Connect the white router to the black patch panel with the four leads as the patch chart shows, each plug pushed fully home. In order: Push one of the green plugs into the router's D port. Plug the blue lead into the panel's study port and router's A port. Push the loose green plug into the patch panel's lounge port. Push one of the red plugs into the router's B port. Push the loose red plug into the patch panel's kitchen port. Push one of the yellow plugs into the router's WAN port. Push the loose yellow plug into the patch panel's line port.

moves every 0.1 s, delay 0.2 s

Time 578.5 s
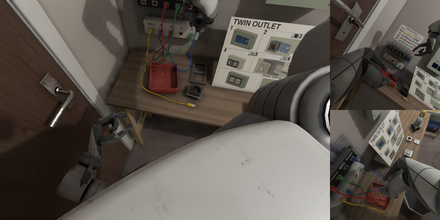C561 R522565372459578548587549493011t515531634i516570635m507547580r489544571e600500344 L469615307583517553546534418012t515469634i517430635m507453580r489456571e420632176 E469560

B489483442
B488483442
B490485450
B493490467
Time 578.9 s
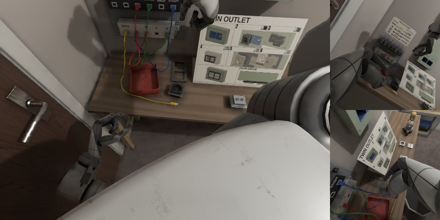C561 R522565372459578548587549493011t515531634i516570635m507547580r489544571e596500345 L469615306583517553546534418012t515469634i517430635m507453580r489456571e419632174 E469560

hold
hold
hold
hold
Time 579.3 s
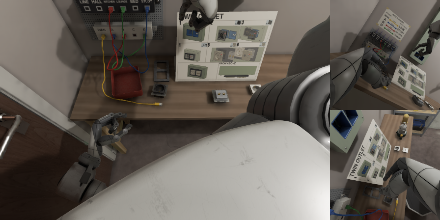C561 R521565372459578548586550493011t515531634i516570635m507547580r489544571e598500344 L468615307583517553546534418012t515469634i517430635m507453580r489456571e418632176 E469560

hold
hold
hold
hold
